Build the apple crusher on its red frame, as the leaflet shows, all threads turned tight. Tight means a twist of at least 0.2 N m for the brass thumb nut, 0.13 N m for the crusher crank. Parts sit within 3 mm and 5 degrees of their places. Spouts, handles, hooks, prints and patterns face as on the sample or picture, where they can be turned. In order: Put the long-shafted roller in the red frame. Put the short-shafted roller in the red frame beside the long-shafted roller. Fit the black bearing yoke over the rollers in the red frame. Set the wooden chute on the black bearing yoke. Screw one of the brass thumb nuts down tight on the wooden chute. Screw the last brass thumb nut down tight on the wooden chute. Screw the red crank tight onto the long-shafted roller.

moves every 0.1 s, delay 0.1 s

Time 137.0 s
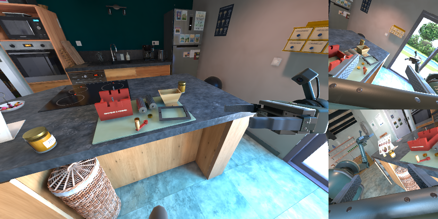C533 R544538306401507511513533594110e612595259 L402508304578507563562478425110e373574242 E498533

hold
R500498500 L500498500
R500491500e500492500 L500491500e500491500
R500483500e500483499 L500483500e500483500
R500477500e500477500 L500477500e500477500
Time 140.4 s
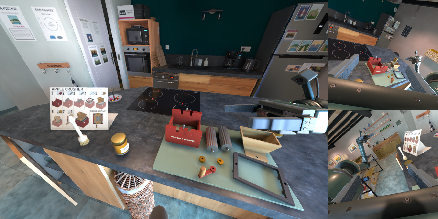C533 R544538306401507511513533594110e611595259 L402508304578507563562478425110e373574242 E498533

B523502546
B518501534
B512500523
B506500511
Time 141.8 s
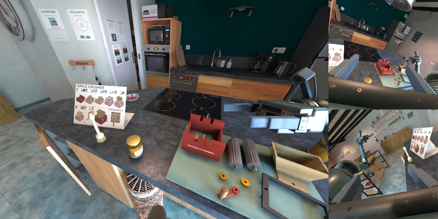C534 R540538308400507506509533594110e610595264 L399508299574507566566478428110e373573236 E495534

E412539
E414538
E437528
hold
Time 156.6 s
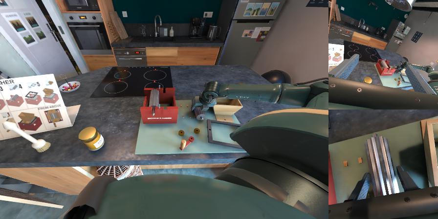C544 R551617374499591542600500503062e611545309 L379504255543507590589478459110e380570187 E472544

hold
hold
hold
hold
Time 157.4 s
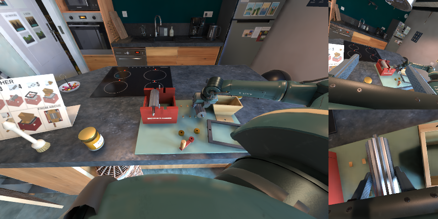C544 R549608374493590542600506503053e613543306 L379504255543507590589478459110e380570187 E472544

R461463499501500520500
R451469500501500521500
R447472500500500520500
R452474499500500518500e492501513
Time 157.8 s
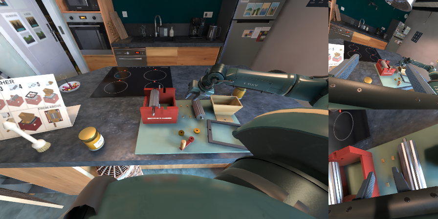C544 R530593373467584543593536503041e612542308 L379504255543507590589478459110e380570187 E472544

R472484499500500511500
hold
hold
R511505498499500496521
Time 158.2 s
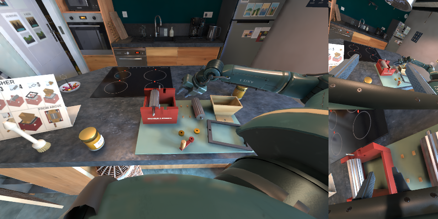C544 R523589373459580543590544503041e610542310 L379505255543507590589478459110e380570187 E472544

R523510496498500491500
R536516493497499485500
R544520492497499482500
R546521491496499481500
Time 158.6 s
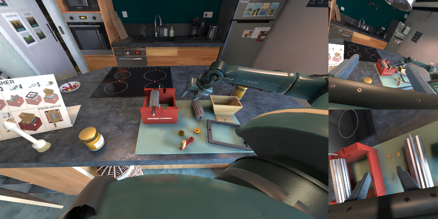C544 R537595371475588540596526502062e613541306 L379505255543507590589478459110e380570187 E472544

R544521492496499481500
R532520497496499483500
R517518501497499487500
R505511502498499493500
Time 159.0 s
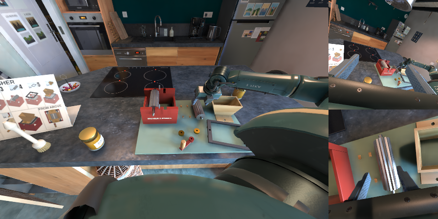C544 R551604369496594535600503503062e613541306 L379505255543507590589478459110e380570187 E472544

hold
R500500500
hold
R500501501
R500509503500501499500
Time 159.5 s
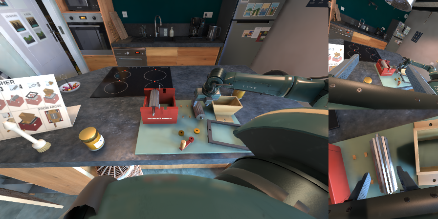C544 R551605369498594534600501503062e613542307 L379505255543507590589478459110e380570187 E472544

R501518506
R500524509
R501526510501500500500
R500522508
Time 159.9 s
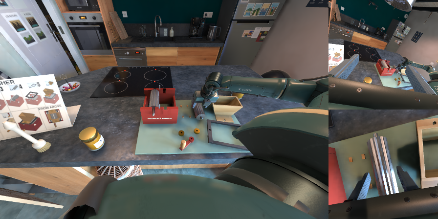C544 R551611372499594534600500503062e611544309 L379505255543507590589478459110e380570187 E472544

R500515506
R500508503
hold
R500500500
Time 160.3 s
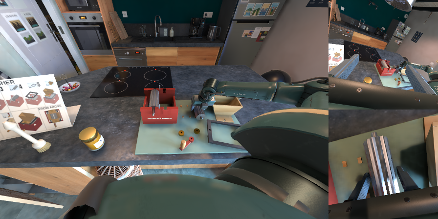C544 R551619374499594535600500503062e609546311 L379505255543507590589478459110e380570187 E472544

R500500500500500500479
hold
hold
hold
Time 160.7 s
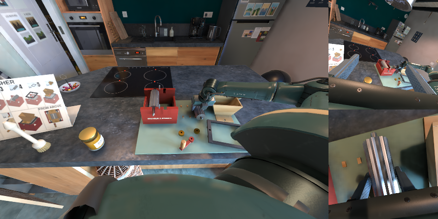C544 R551619374499594535600500503052e609546311 L379505255543507590589478459110e380570187 E472544

hold
hold
R499486500500500501500
R497472500500500504500
R487459501501500511500
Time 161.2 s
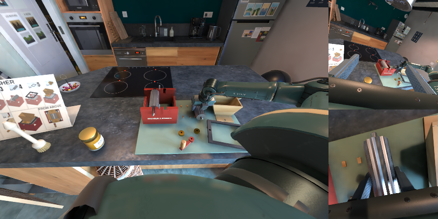C544 R551615374498594534600501503052e610545309 L379505255543507590589478459110e380570187 E472544

R475456499501500518500
R461459499501501522500
R451466499501501523500
R446468499501500523500
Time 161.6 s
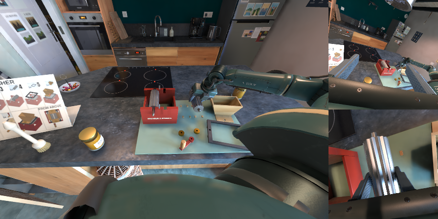C544 R538599374473590535596528502052e611543308 L379505255543507590589478459110e380570187 E472544

R447468499500500522500
R447468498500500522500
R447469498500500523500e490503512
R448476498500499523500e488503513
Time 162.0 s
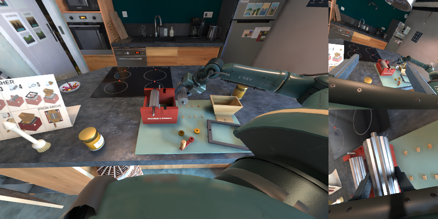C544 R515586373446576535582557502052e608544313 L379505255543507590589478459110e380570187 E472544

R453487498500499521500
R469505499500500514500
R487518500500500506500
R498515500
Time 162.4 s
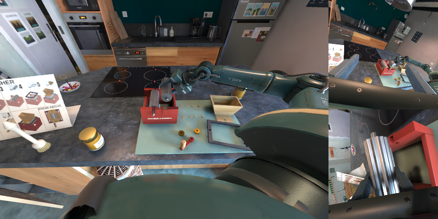C544 R499584373428561534565576501052e604548317 L379505255543507590589478459110e380570187 E472544

hold
hold
hold
R499504498500500501500
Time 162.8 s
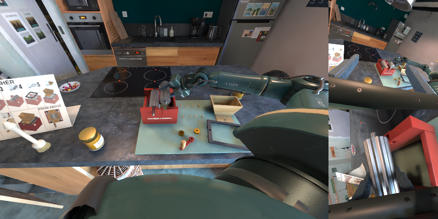C544 R498587373428561533565576502052e604548317 L379505255543507590589478459110e380570187 E472544

R499509497
R499512498499499501500
R500512499
R500513499
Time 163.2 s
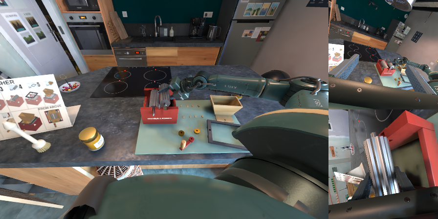C544 R498592372427560532564577501052e603549317 L379505255543507590589478459110e380570187 E472544

R501512499
R501512500
R501512500
R500510499
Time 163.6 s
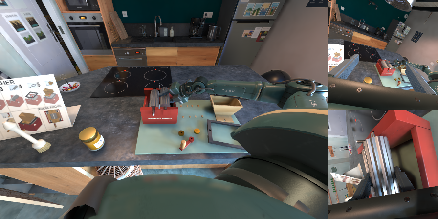C544 R498598372427560532564577501052e603551317 L379505255543507590589478459110e380570187 E472544

R500507499
hold
R500500500
hold
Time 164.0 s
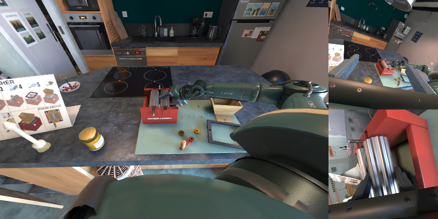C544 R498600372427560532564577502052e602552317 L379505255543507590589478459110e380570187 E472544

hold
R500500500500500500510
R500500500500500500507
hold
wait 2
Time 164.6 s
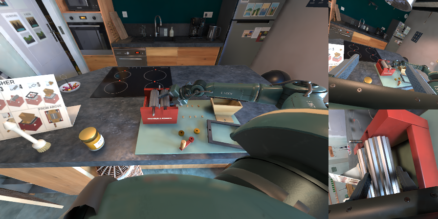C544 R498600372427560532564577502059e602552317 L379505255543507590589478459110e380570187 E472544

hold
hold
R509493495
R519484491500500499500
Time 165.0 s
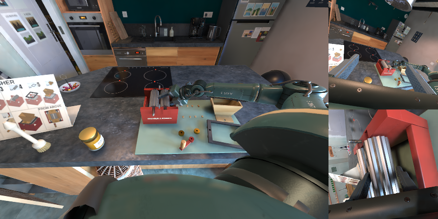C544 R498600372427560532564577502059e604551316 L379505255543507590589478459110e380570187 E472544

R526475489500501496500
R529473487499502493500
R536484482499502490500
R544500476499503488470
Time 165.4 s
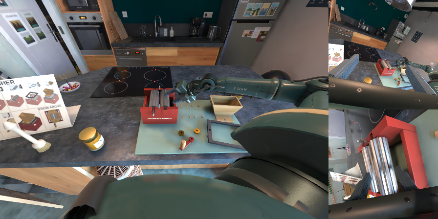C544 R510590367432565534569572500059e612543307 L379505255543507590589478459110e380570187 E472544

R549508474498503488500
R550510473498503488500
R549510474498503488500e516479462
R549510474499503487500e513480461
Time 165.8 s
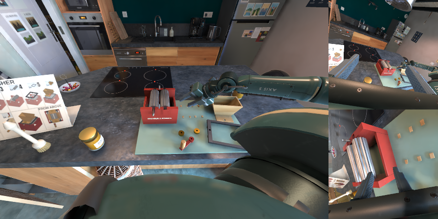C544 R531593356447577535581558495037e621533291 L379505255543507590589478459110e380570187 E472544

R549510474499503487500e510478461
R549510473499503488500e507477459
R550510473498503488500
R550509473499503487500
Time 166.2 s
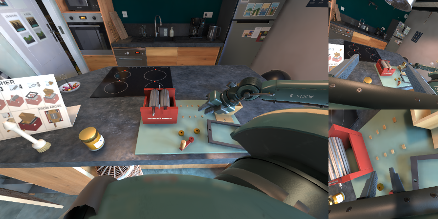C544 R550597346461585536589545491029e624525278 L379505255543507590589478459110e380570187 E472544

R550509473499503487500
R550509474499503487500
R550509474499504488500
R550509473499504488500
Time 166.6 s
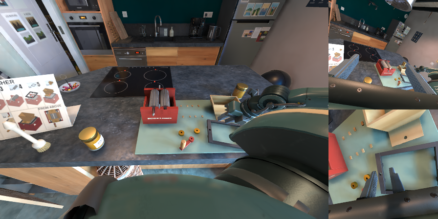C544 R574601333482591537596525486029e622512258 L379504255543507590589478459110e380570187 E472544

R549508474500503488500e490484471
R547509476500503487500e492489475
R537513484499503488500e498500488
R523515494499503491500
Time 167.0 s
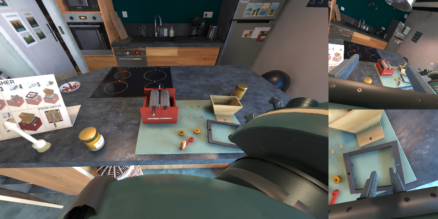C544 R593605324498593537598509482029e619508249 L379505255543507590589478459110e380570187 E472544

R510510500500502495500
hold
R500500500
hold
